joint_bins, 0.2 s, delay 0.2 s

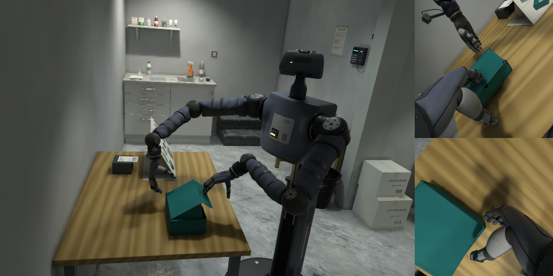R joints 74 50 -95 72 100 -71 39, 523 -296 130, -62 38 -69, 70 -13 -71, 80, tips 15 -1 124, 21 94 125, 4 95 126, -13 95 121, -28 96 107. L joints 52 16 -93 118 16 -73 61, 358 -107 135, 6 -7 -100, -72 69 -9, 90, tips 15 6 125, 21 -99 125, 4 -98 126, -12 -100 121, -28 -99 105. Torso joints 781. Base. Camera 1156 902 861, -55 -77 -34, -83 55 8

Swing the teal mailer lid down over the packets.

130 115 120 125 129 135 138 212 128 128 128 128 128 128 128 128 128 128 128 128 128 128 128 128 128 128 128 128 128 128 238 128 128 128 128 128 128 128 128 128 128 128 128 128 128 128 127 128 128 128
